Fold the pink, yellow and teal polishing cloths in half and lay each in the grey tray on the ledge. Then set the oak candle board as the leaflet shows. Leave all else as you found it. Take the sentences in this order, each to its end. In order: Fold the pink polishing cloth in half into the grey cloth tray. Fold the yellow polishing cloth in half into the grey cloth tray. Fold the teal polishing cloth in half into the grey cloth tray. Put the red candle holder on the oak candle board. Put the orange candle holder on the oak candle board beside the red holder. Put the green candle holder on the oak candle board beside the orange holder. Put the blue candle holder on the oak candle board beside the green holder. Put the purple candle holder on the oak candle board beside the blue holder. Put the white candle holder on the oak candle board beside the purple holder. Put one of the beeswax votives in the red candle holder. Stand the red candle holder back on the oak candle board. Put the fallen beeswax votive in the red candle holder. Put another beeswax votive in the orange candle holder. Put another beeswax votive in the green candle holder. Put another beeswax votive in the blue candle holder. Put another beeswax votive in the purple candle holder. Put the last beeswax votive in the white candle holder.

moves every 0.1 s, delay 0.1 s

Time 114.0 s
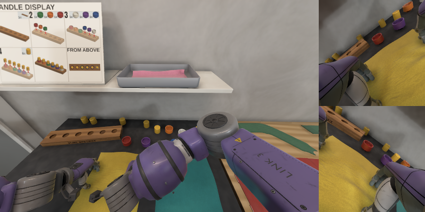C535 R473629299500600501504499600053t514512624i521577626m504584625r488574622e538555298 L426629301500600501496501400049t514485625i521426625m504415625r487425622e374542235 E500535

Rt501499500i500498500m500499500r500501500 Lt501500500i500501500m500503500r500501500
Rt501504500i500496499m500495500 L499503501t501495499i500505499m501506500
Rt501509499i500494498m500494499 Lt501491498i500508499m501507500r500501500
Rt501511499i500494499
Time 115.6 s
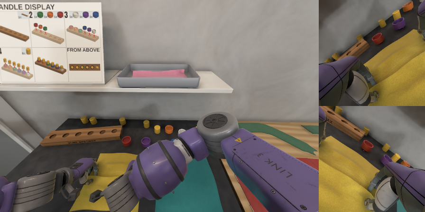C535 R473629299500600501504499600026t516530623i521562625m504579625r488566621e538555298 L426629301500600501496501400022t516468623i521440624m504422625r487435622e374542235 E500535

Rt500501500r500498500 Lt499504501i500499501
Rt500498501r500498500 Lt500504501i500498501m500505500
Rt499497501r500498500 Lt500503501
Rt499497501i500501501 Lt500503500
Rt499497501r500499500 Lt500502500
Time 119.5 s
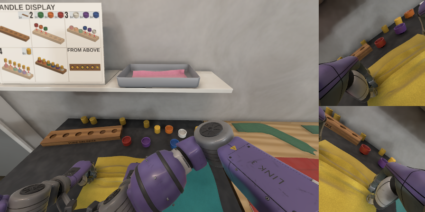C535 R473629299500599513504487599002t514539623i521552625m504559624r488552622e537561296 L426629301501599514496514401001t515461623i522448625m504441624r487449622e374542233 E500535

hold
R501500501 L500501501
R501498501 L500498501
R500495501499500500500t502508498 L500495501499500500500
R500492501498500500500 L500492500498500500500
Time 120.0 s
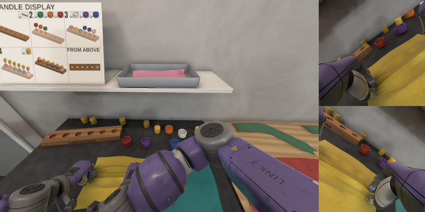C535 R473628299501599513504487599002t514539623i521552625m504559624r488551622e538561296 L426628300501599513496513401001t515461623i522448625m504442624r487449622e374542232 E500535

R500491500 L500491500498500500500
R500491500498500500500m500499500 L500491500498500500500
R500490500t502508497i499492497r500499500 L500491500
R500491501498500500500 L500491500498500500500
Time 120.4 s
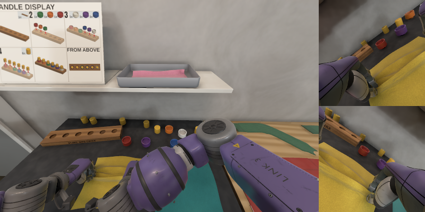C535 R473625299500599511504489599001t514539623i521552626m504559624r488551622e539559297 L426625301501599511496511401000t515461623i522448625m504442624r487449622e373540231 E500535

R500494501 L500493500
R500496500 L500496501
hold
hold
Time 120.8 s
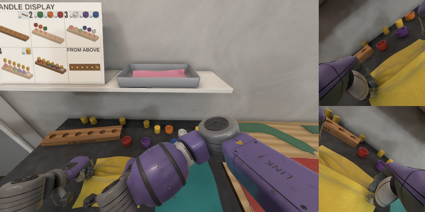C535 R473622299500600509504491600001t514539623i521552626m504558624r488550622e539557297 L426622301501600509496509400000t515461623i522448625m504442624r487449622e373539230 E500535

L500500500
hold
R500499500 L500498500
R500491500499500500500 L500490500499500501500
R500481500e500484505 L500482500
R500477500499500500500e498476506 L500478499499500500500
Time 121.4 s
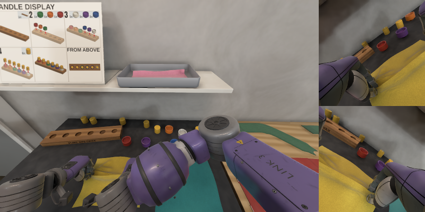C535 R473620299501600509504491600001t514539623i521552626m504558624r488550622e540556298 L426620301500600508496508400000t515460623i522448625m504442624r487449622e373538230 E500535

R499476500e500477506 L500476500
R499477500499500500500 L500477500499500500500
R500477501499500500500 L501477500
R500477501499500500500e502479504 L501477500499500500500
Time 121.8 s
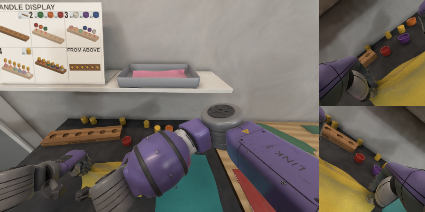C535 R473610299500600507504493600001t514539623i521552626m504558624r488550622e539548300 L426610301500600507496507400000t515460623i522448625m504442624r487449622e373535226 E500535

R500477500499500500500e498474503 L500477501499500500500
R499476500499500500500e499476502 L499478501498500500500e500499493
R499478500499500500500 L499486501
R500486500
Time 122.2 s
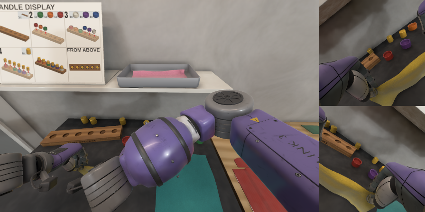C535 R473600299500600506504494600001t514539623i521552626m504558624r488550622e539538301 L426601301500600505496505400000t515460623i522448625m504442624r487449622e372533223 E500535

L500500500
hold
hold
hold
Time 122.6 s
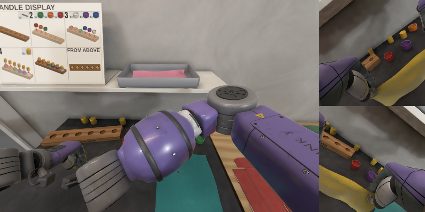C535 R473597299500600505504495600001t514539623i521552626m504558624r488550622e540536301 L426599301500600505496505400000t515460623i522448625m504442624r487449622e372533222 E500535

hold
hold
hold
hold
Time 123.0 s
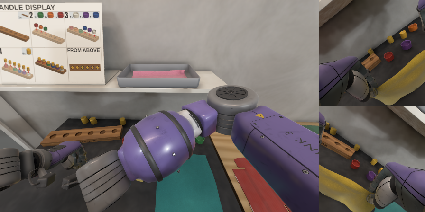C535 R473597299500600505504495600001t514539623i521552626m504558624r488550622e540536301 L426599301500600505496505400000t515460623i522448625m504442624r487449622e372533222 E500535

hold
hold
hold
hold
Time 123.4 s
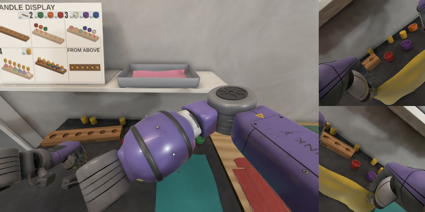C535 R473597299500600505504495600001t514539623i521552626m504558624r488550622e540536301 L426599301500600505496505400000t515460623i522448625m504442624r487449622e372533222 E500535

hold
hold
hold
hold
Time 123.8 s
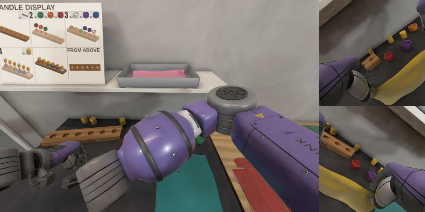C535 R473597299500600505504495600001t514539623i521552626m504558624r488550622e540536301 L426599301500600505496505400000t515460623i522448625m504442624r487449622e372533222 E500535

hold
hold
hold
R501499501 L501500501
R504497505499500500500 L504496504
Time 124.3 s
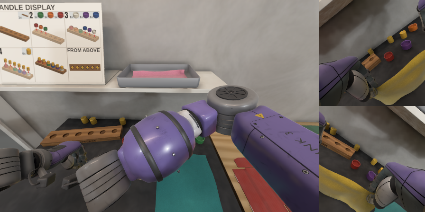C535 R473597299500600505504495600001t514539623i521552626m504558624r488550622e540536301 L426599301500600505496505400000t515460623i522448625m504442624r487449622e372533222 E500535

R508494511499499500500 L509492509499499500500
R514490517498499500500 L514488515498499500500
R518487522498498500500 L518484519498499500500
R520485522498498500500 L520481519498499500500
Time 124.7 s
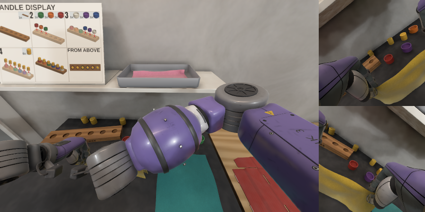C535 R476594303500600504503496600001t514539623i521552626m504558624r488550622e545534302 L429596305500600504497504400000t515460623i522448625m504442624r487449622e373534229 E500535

R520482521498499500500 L520479518498498500500
R520479518498499500500 L520477515
R519477514 L519476512499499500500
R518475509 L518474508
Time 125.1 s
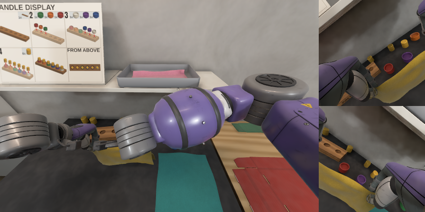C535 R485587312500600501501499600001t514539623i521552626m504558624r488550622e558528301 L438587312500600501499501400000t515460623i522448625m504442624r487449622e375536243 E500535

R518473506 L518472506
R518472504499500500500 L518472504
R517471504 L518471504
R517471504 L517471504
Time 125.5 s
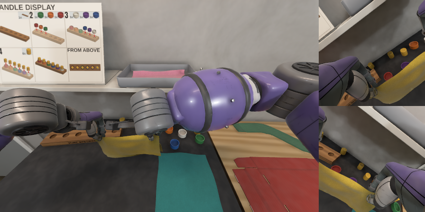C535 R492576315500600500500500600001t514539623i521552626m504558624r488550622e568522298 L445576315500600500500500400000t515460623i522448625m504442624r487449622e378534253 E500535

R517472504 L517472503
R517470503 L517471503
R516470503501500500500 L516471503
R514470503 L514470503501500500500
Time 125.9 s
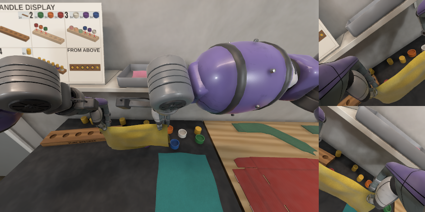C535 R501562316500600500500500600001t514539623i521552626m504558624r488550622e577514293 L454562316500600500500500400000t515460623i522448625m504442624r487449622e385528265 E500535

R513470502502500500500 L513470502502500500500e511483514
R512469502503500500500 L512468502502500500500
R511470501503500499500 L511468501503500500500
R510467502503500499500 L510467501504500500500
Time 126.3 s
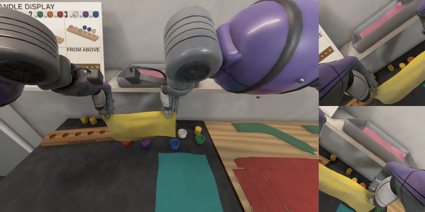C535 R505550317500600503500497600001t514539623i521552626m504558624r488550622e581510290 L458550317500600502500502400000t515460623i522448625m504442624r487449622e388523269 E500535

R509467501503500500500 L509468501503500500500
R509468501503500500500 L509468501503500500500
R509468501504500500500 L510468501504500500500
R509468501504500500500 L510468501504500500500
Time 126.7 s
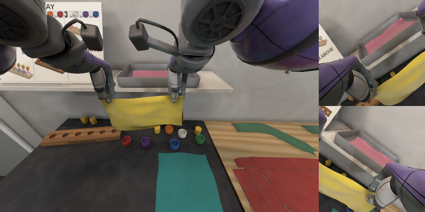C535 R509536318500600507500493600001t514539623i521552626m504558624r488550622e584504286 L462536318500600507500507400000t515460623i522448625m504442624r487449622e393516273 E500535

R509468502503500500500e505485489 L509468501503500500500e511481505
R509468501503500500500 L509468502503501500500e511480503
R510468501503500500500 L509468502503500500500e512477501
R509469503503500500500 L509469503504500500500e511476498
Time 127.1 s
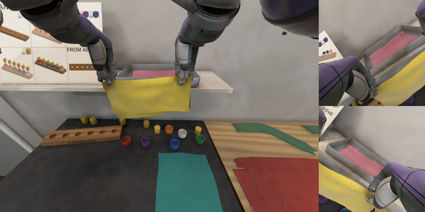C535 R513523319500599512500488599001t514539623i521552626m504558624r488550622e586499282 L466523318500599512499512401000t515460623i522448625m504442624r487449622e398509276 E500535

R509468506504500500500 L509468504504500500500e512477498
R508469508504500500500 L509469507504500500500e513482501
R508469510504500500500 L508469510504500500500
R508471513503500500500 L508471514504500500500
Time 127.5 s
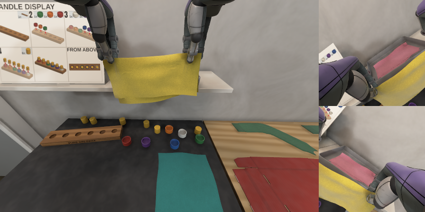C535 R517509321500599517500483599001t514539623i521552626m504558624r488550622e587494279 L470509321500598518500518402000t515460623i522448625m504442624r487449622e403499275 E500535

R507472515503500500500 L507472516503500500500
R506475516503500500500 L506475515503500500500
R506477514504500500500 L505477514503500500500
R504484510 L504483510503500500500
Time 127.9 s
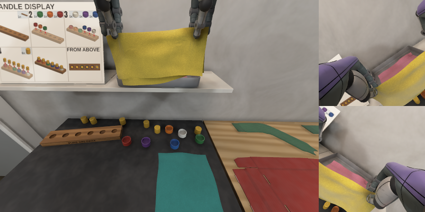C535 R520497327500598521500479598001t514539623i521552626m504558624r488550622e585491277 L473497327500598522500522402000t515460623i522448625m504442624r487449622e410494277 E500535

R502489507 L503489507
R501494504 L502494504
R501498502501500500500
hold
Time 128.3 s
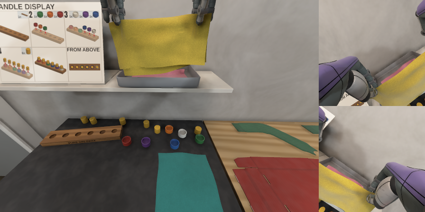C535 R521492330500597523500477597001t514539623i521552626m504558624r488550622e584490277 L475491330500597524500524403000t515460623i522448625m504442624r487449622e413492278 E500535

hold
hold
hold
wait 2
R500501503 L500500503
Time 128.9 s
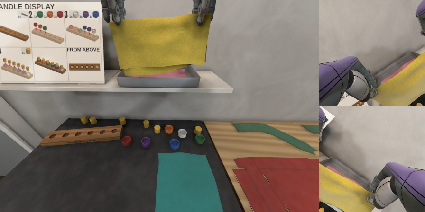C535 R522492331500597524500476597001t514539623i521552626m504558624r488550622e584490277 L475491330500597524500524403000t515460623i522448625m504442624r487449622e413492278 E500535

R500502507499500500500 L500500507
R499503511 L500501512499500500500
R499503514498500500500 L500501515498500500500
R500503516 L500501516498500500500
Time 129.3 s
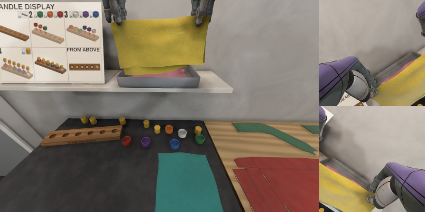C535 R522493334500597523500477597001t514539623i521552626m504558624r488550622e583490278 L475492334500597523500523403000t515460623i522448625m504442624r487449622e414492279 E500535

R500503516499500500500 L500500516e505498502
R500503516499500500500 L500500516499500500500
R500503516498500500500 L500499515498500500500
R500503516 L500500516
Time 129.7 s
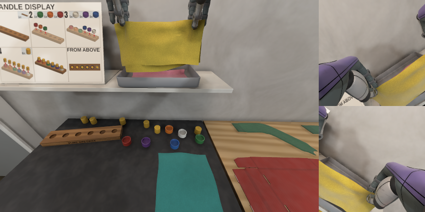C535 R521494341500598520500480598001t514539623i521552626m504558624r488550622e581491280 L475492340500598521500521402000t515460623i522448625m504442624r487449622e417492280 E500535

R500503516499500500500 L500501516499500500500
R500505515499500500500 L500503515498500500500
R500507513498500500500 L500505513498500500500
R500510510498500500500 L500509510498500499500
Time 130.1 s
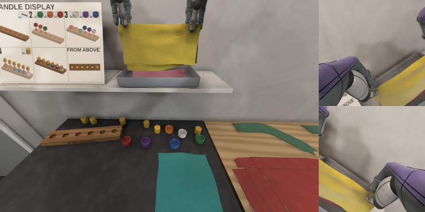C535 R521496347500598518500482598001t514539623i521552626m504558624r488550622e578492283 L475493347500598518499518402000t515460623i522448625m504442624r487449622e420492283 E500535

R500514507498501500500 L500513507498500500500
R500515504498501500500 L500514504498500500500
R500515502497500500500 L500515502497500500500
R500515502497500500500 L500515502
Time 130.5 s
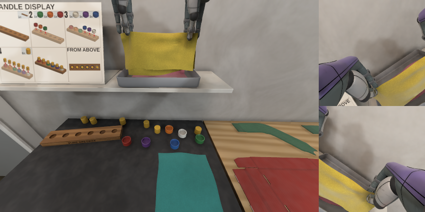C535 R521501350500599514501486599001t514539623i521552626m504558624r488550622e578495284 L475498349500599514499514401000t515460623i522448625m504442624r487449622e421495284 E500535

R500516502497500500500 L500515502498500500500
R500516502 L499516502497500500500
R500515503498500500500 L500515503
R500515504498500500500 L500515504498500500500e497504501
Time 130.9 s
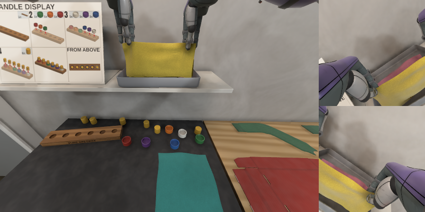C535 R522509351500599510500490599001t514539623i521552626m504558624r488550622e579498286 L475505350500599511499511401000t515460623i522448625m504442624r487449622e419499286 E500535

R500515504 L500515504
R500514504499500500500 L500513504
R500513504 L500513504
R500509503 L500509503
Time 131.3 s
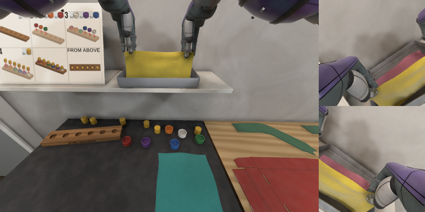C535 R521515352500600509500491600001t514539623i521552626m504558624r488550622e579501287 L475511352500600509499509400000t515460623i522448625m504442624r487449622e418500287 E500535

R500506502 L500506502
hold
R500501500 L500501500
hold
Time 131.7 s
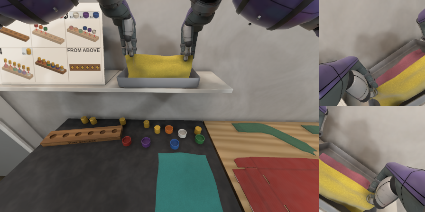C535 R521517353500600509500491600001t514539623i521552626m504558624r488550622e580502288 L475513353500600509499509400000t515460623i522448625m504442624r487449622e418502287 E500535

hold
R500501503 L500501503
R500502506 L500503507
R500505509 L500505511
R501506512 L500507514
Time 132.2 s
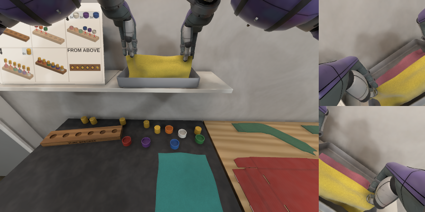C535 R521518355500600509500491600001t514539623i521552626m504558624r488550622e579502288 L475514355500600509499509400000t515460623i522448625m504442624r487449622e418502288 E500535

R500507513 L500507515
R500506513 L500506515
R500507512 L500507515
R500507512 L501509514500500500500
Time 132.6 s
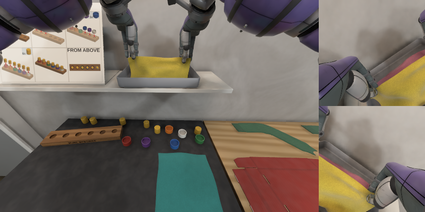C535 R522520360500600508500492600001t514539623i521552626m504558624r488550622e577504289 L474517361500600509499509400000t515460623i522448625m504442624r487449622e421504289 E500535

R500509512 L501510513
R500509511 L500510513
R500510510 L500511512
R500510510 L500512511
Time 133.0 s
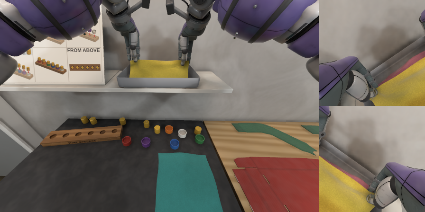C535 R522525365500600508500492600001t514539623i521552626m504558624r488550622e575506291 L475522367500600509499509400000t515460623i522448625m504442624r487449622e423507292 E500535

R500510510 L500512512
R500510510 L500512512
R500510510 L500512511
R500511510 L500512510
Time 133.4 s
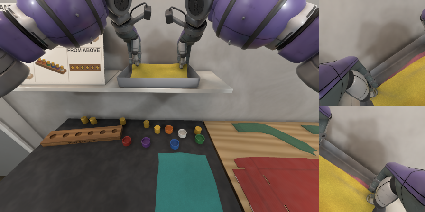C535 R521529370500600509500491600001t514539623i521552626m504558624r488550622e574509293 L475527372500600509499509400000t515460623i522448625m504442624r487449622e425510293 E500535

R500511509 L500513510
R500511509 L500513510e503502502
R500510508 L500512509e503502502
R500509507 L500510508
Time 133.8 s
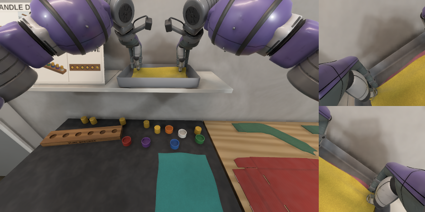C535 R521533373500600508500492600001t514539623i521552626m504558624r488550622e573510294 L475532376500600509499509400000t515460623i522448625m504442624r487449622e426511294 E500535

R500507505 L500509506
R500504504 L500505504
hold
L500501500
